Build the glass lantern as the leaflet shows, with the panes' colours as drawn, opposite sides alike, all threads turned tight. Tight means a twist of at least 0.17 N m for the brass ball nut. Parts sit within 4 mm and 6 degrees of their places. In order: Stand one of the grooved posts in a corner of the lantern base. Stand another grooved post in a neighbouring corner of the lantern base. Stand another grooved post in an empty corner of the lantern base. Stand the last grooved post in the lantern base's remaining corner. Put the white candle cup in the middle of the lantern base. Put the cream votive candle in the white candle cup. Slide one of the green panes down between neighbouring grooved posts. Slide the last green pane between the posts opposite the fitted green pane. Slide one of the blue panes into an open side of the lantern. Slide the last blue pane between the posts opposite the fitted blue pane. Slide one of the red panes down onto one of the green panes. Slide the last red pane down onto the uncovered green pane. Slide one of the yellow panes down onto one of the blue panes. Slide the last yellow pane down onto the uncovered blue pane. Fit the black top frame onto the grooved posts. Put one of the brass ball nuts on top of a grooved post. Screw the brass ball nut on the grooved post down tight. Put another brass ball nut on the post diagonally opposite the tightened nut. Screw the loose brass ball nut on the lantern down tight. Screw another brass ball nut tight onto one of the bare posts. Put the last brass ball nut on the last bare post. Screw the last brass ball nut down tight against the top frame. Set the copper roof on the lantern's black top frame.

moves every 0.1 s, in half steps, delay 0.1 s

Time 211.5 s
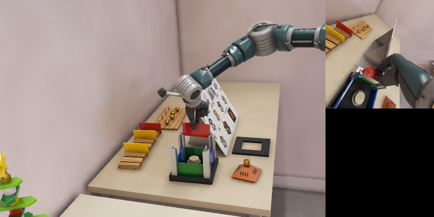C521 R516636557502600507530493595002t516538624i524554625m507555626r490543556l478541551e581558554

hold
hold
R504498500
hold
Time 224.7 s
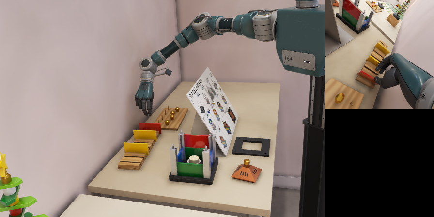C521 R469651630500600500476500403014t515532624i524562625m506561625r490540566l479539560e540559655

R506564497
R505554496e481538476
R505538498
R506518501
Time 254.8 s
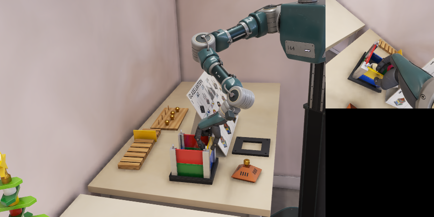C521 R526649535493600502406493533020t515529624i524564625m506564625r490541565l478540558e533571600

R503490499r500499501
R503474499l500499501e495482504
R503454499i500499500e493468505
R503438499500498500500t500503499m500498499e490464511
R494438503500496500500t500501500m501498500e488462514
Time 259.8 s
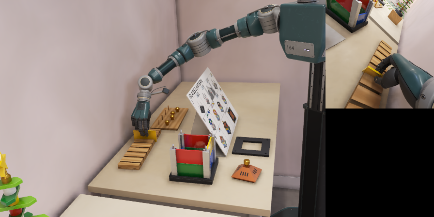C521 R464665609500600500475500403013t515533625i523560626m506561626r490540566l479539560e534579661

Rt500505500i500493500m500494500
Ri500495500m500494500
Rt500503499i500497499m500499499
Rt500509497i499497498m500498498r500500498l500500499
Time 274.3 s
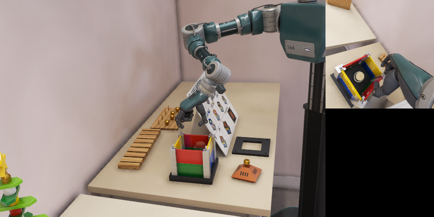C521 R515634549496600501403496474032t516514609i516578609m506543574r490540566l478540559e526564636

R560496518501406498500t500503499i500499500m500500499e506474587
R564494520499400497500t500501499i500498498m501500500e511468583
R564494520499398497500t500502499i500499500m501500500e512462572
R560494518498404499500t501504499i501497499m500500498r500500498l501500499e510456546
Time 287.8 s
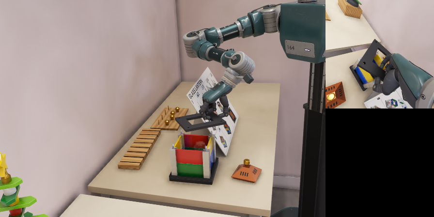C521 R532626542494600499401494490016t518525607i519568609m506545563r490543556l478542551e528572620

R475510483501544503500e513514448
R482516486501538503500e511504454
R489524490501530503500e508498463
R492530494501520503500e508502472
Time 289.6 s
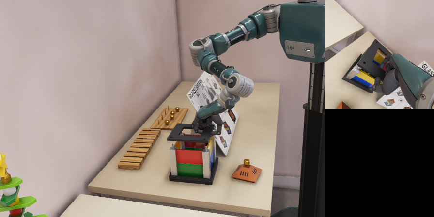C521 R526640538494599509405492530017t519525607i519568608m506545563r490543556l478542551e533578604

hold
hold
hold
hold
R504492497499498497500
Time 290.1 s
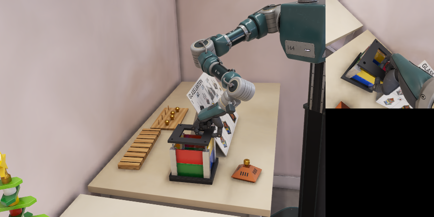C521 R526641538494599511405491530016t519525607i519568608m506545563r490543556l478542551e534578604

R505490498500498496500
R504492500499498497500
hold
R503496499
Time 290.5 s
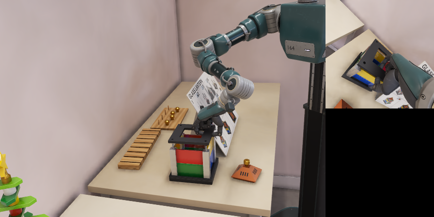C521 R527640538497599511404494529016t519525607i519568608m506545563r490543556l478542551e533577605

hold
hold
R503500499
R503506499
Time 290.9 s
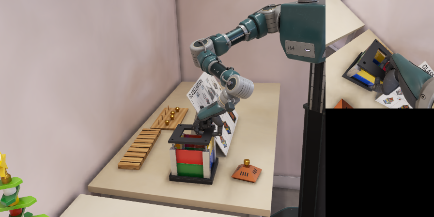C521 R526640538497599511404494529016t519525607i519568608m506545563r490543556l478542551e533577605

R503508499
R503504499
R503500499
R502500501
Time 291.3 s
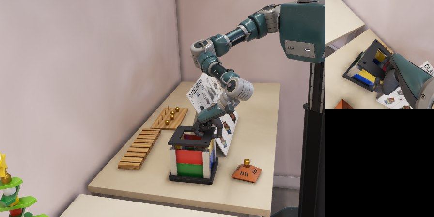C521 R526642538497599511404494529016t519525607i519568608m506545563r490543556l478542551e533578605

R501500498
R502498496
R506496497
hold
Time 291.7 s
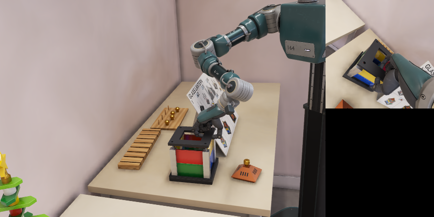C521 R526642538497599511404494529016t519525607i519568608m506545563r490543556l478542551e534579604

R507498499
R506498501
R505498503
R503498504500502500500
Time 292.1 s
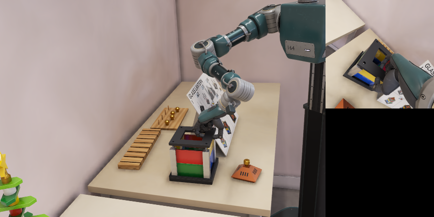C521 R527642538497599511404494529017t519525607i519568608m506545563r490543556l478542551e534579604

R501498503
R499498502
R498498499
R499500497
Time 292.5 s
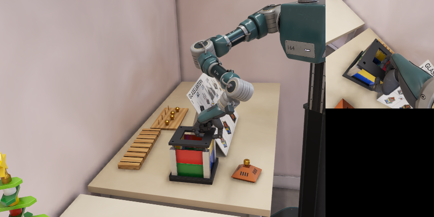C521 R527642538498599510405495530017t519525607i519568608m506545563r490543556l478542551e534579605

R504500497
hold
R505498498
hold
hold
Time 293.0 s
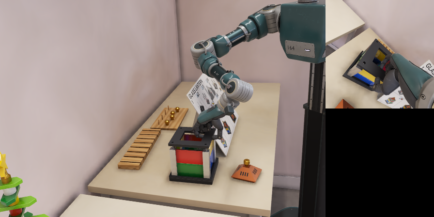C521 R527643538498599510405495530017t519525607i519568608m506545563r490543556l478542551e534579605

hold
hold
R503504499
R503514499
R503516499501500503500
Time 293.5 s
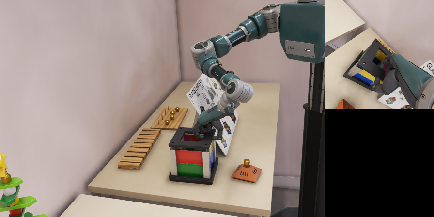C521 R527645538498599510405495530017t519525607i519568608m506545563r490543556l478542551e534580605

R503510499
R503502499
hold
hold
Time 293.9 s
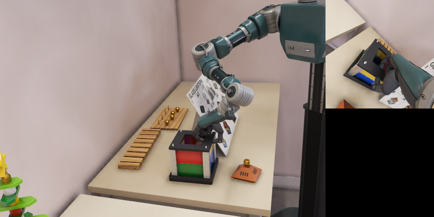C521 R527647538498599511405495530017t519525607i519568608m506545563r490543556l478542551e535581604

R503500499500500500500t502516494i502483489
Rt501506498i500494497
R503498499t500499500i499500500
Ri499502500
Rt500498500i500502500
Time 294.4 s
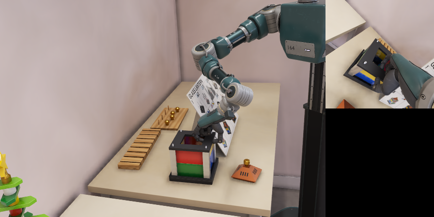C521 R527647538498599510405495530018t519524608i519569608m506545563r490543556l478542551e535581604

Rt500497500i500502500
Rt499494501i499506500m500500502r500499501l500499501
Rt498495499i498507499m500499506r500499502
Rt498497499i498505499m500500506r500498506l501498505
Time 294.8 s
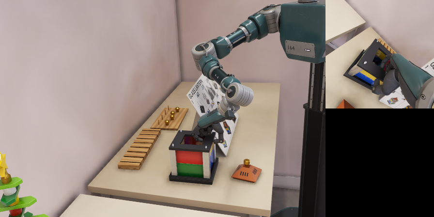C521 R527647538498599510405495530025t518519608i519574608m506545564r490543556l478541551e535581604

Rm500500506r500499504l501499504
Ri499500500m500500505r500499506
Rt499500500m500499504r500499505l500500502
Rr500499503
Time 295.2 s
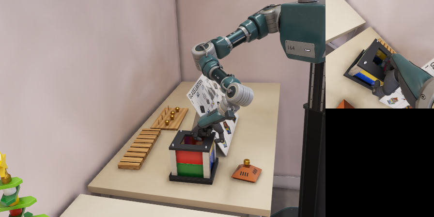C521 R527647538498599511405495530028t517517607i517577608m506544573r490540564l479540556e535581604

Rm500500501r500500502l500500502
Rm500500501l500500502
R503494499
R503476499l500500501e494480499
R503456499l501500501
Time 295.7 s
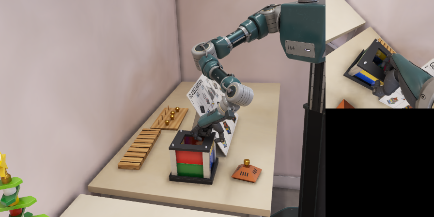C521 R527645538498599511405495530028t516517607i517577608m506543574r490540566l478540558e534580604

R503446499e489462499
R504450500e488456496
R504470500e493468496
R503490499
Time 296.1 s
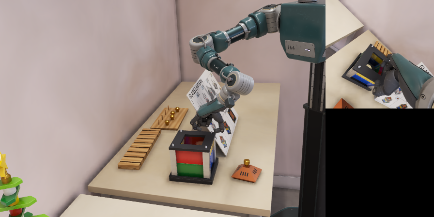C521 R527635538498599510405495530028t516517607i517577608m506543574r490540566l479539559e532572604

hold
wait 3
Rt500500501i499501502m500500501
Rt501496508i500507510m499501511
Rt502486515i502518516m498509531
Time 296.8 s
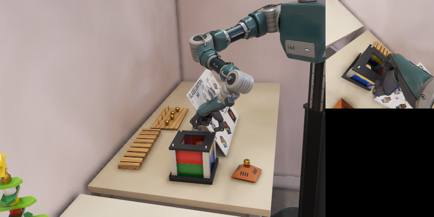C521 R527635538498599511405495530029t516517608i516578610m506543575r490540566l479539559e532572604

Rt499477515i504524513m499537546
Rt499477507i507518505m501559536
Rt500486501m502545516
Rt499494498i503502499m502527501
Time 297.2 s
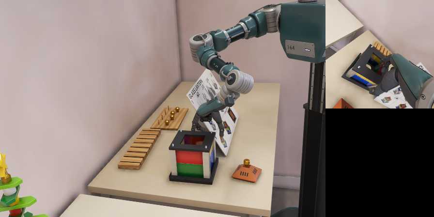C521 R527635538498599511405495530090t516492624i522604625m505590626r490540566l479539559e532572604

Rt499498499
hold
Rm500502500
hold
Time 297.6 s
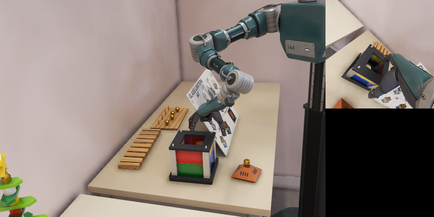C521 R527635538498599511405495530096t515488623i523605624m507607625r490540566l479539559e532572604

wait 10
R502482501500498500500t500506501i500496501m500498500e495478502
R499462502500496500500t500513502i500488502m500492500e490454502
R494442503500494500500t500517501i500484501m500488500e487426502
R486434509500490500500t500514500i501487500m500488500e485430519
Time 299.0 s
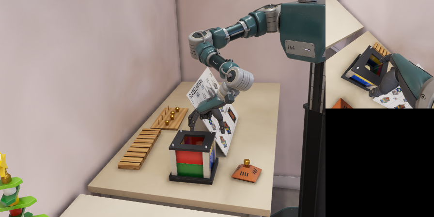C521 R526630538498599510404495528086t515497624i523597625m507601625r490540566l479539559e530563604

R476434517500488500500t500512500i501489500m500488500e485444533
R464446522498484499500t499510500i500488500m500488500e485460546
R451462529498480499500t500510500i500488500m500488500e486472558
R439474534497478501500t500506500i500495500m500488500e486476570
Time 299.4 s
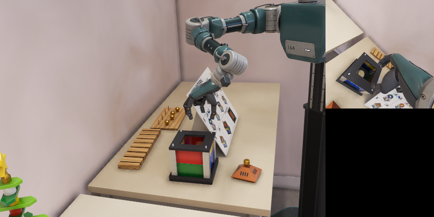C521 R519618542497600509402495518054t515513624i524580625m506585625r490540566l479539559e527553614

R428492543498472499500i500497500m500495500e488490584
R416504549498466499500t500502500m500495500e490508596
R406518555498462499500t500508499i499494499m500497499r500500499e495514601
R405526556497462501500t500501500i500499500m500498500r500499500e502510596
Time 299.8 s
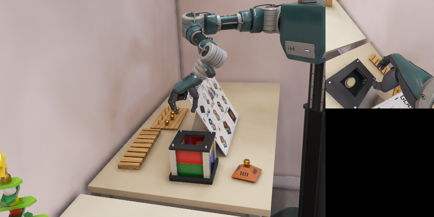C521 R502617551497600508400497496042t515518624i524575625m506575625r490540566l479539559e525553634

R418528554497464501500t500507499i500496499m500496499r500500499
R430526551497468501500t500497501i500502501m500500501r500500501
R441528557498470499500
R450530566498468499500
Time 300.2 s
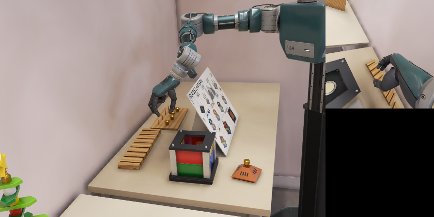C521 R486622562495600506404497473034t515523624i524572625m506573625r490540566l479539559e526554646

R458530575496468498500t500499500e520506574
R467532580496468498500e525502574
R478532585498468499500e526504568
R488534588498468499500
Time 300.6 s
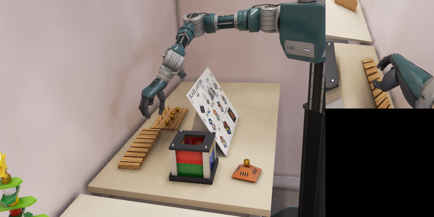C521 R476629577496600503413498451040t515520625i523574626m506574626r490540567l479540559e530556662

R496534595498466499500
R502534600498464499500
R509532599498464499500
R515530596500466500500
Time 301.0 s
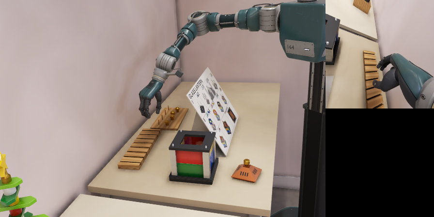C521 R475638600497600501430499429040t515520625i523574626m506574626r490540567l479540559e540557680

R520530596501464498500
R525532599501462498500e539530545
R529532601501462498500e542530545
R536534609501464498500
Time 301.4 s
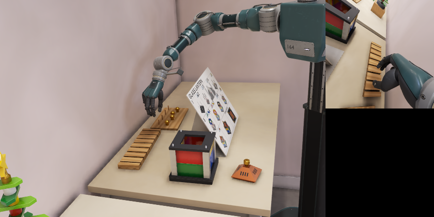C521 R479645621499600501451500413040t515520625i523574626m506574626r490540567l479540559e549561690

R537530605499468497500
R538526592501478498500
R532522573500486500500
R524516553500492500500
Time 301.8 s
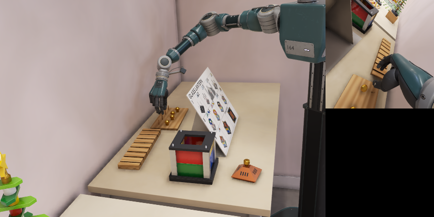C521 R486651643500600500469500405040t515520625i523574626m506574626r490540567l479540559e555561697

R516510533
R510504515
hold
hold
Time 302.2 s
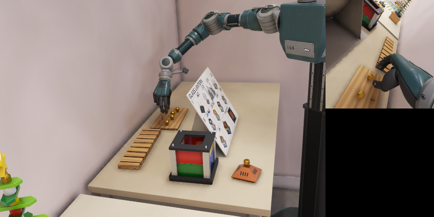C521 R488653649500600500471500404040t515520625i523574626m506574626r490540567l479540559e557561698

hold
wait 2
R501518498
R499540497500498500500
R500558496
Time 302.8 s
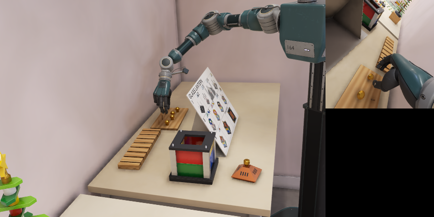C521 R488656649500600500471500404040t515520625i523574626m506574626r490540567l479540559e555563696

R500562496
R503552499
R503536499
R503516499
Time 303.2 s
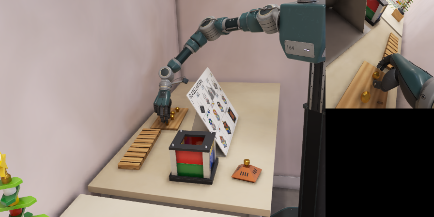C521 R488668649500600500472500404040t515520625i523574626m506574626r490540567l479540559e552569692

R504504497
hold
hold
Rt500504500i500496500m500496500
Rt500506500i500494500m500494500
